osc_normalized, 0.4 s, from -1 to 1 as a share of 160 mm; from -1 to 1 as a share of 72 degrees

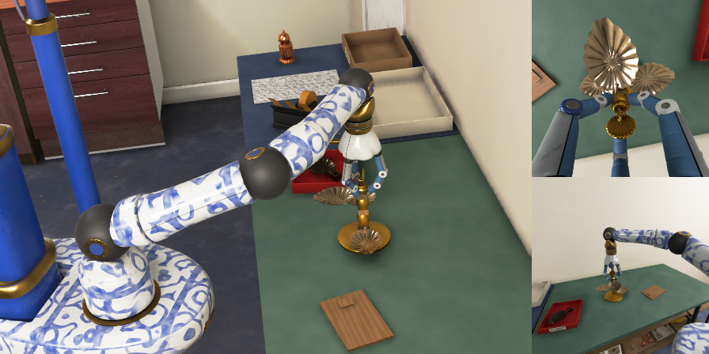R 484 390 145, 0 0 -100, 47 88 0, 23, tips 0 -20 147, 17 10 146, -17 10 146. Base. Camera 806 -1113 1159, -29 80 -53, 96 28 -10

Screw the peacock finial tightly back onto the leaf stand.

[0.001, -0.001, -0.012, -0.002, 0.001, -0.248, 0.90, 0.000, -0.005, 0.004, -0.002, 0.004, 0.003, -0.004, -0.003, 0.005, 0.000, 0.000, 0.000]
